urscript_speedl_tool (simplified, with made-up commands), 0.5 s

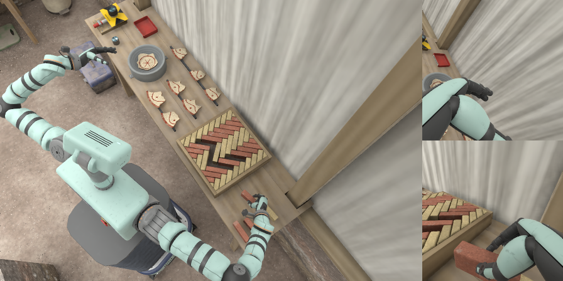R 177 1413 336, -43 80 42, 70 0 72, 12, tips 13 21 105, 13 53 106, 6 37 53. L -394 1021 801, 99 10 -10, -6 -38 -92, 81, tips 13 10 103, 18 -89 104, 3 -89 105. Base. Camera 2343, 0 92 40, 100 0 0

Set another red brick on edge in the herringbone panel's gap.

right: speedl(in_tool([0.180, 0.047, 0.140, 0.23, 0.00, -0.30]), a=5)
right: rq_move(255)
right: set_thumb([0.000, 0.000, 0.000])
right: set_index([0.000, 0.000, 0.000])
right: set_middle([0.000, 0.000, 0.000])
left: speedl(in_tool([0.000, 0.000, 0.001, 0.00, 0.00, 0.00]), a=5)
left: rq_move(0)
left: set_thumb([0.000, 0.000, 0.000])
left: set_index([0.000, 0.000, 0.000])
left: set_middle([0.000, 0.000, 0.000])
set_base([0.000, 0.000, 0.000])
